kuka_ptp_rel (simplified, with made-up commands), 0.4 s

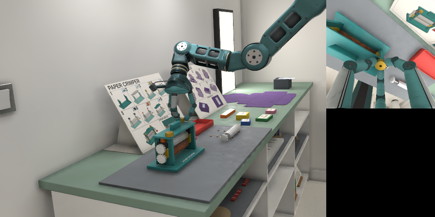R joints 23 39 65 41 -101 98, 569 -135 998, 0 0 -100, -38 -92 0, 22, tips 0 -20 151, 17 10 151, -17 10 151. Torso joints 812. Base. Camera 560 1089 1277, 6 -98 -19, -100 -4 -7

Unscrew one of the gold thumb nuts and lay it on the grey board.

PTP_REL {A1 -0.31, A2 3.20, A3 -6.22, A4 -0.90, A5 -5.09, A6 -11.24}
GRIP(23.4)
SET_thumb({thumb_x 0.0, thumb_y -6.8, thumb_z 2.2})
SET_index({index_x 12.7, index_y 6.9, index_z 5.5})
SET_middle({middle_x -11.9, middle_y 5.9, middle_z 5.0})
